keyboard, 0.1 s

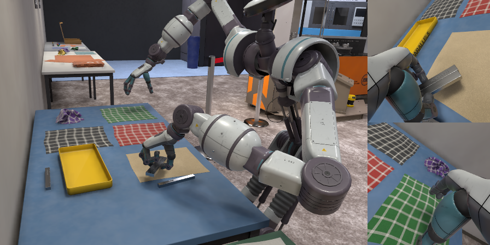R -243 444 1812, 0 100 0, -93 0 -37, 119, tips 21 -14 152, 30 130 154, 6 130 155. L -76 539 1032, 0 100 1, 96 1 -28, 13, tips 25 -37 133, 26 -84 134, 9 -56 79. Base. Camera 1433, 1 33 94, 100 -4 0

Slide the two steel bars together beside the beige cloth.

L> d3 w9 q2 x13
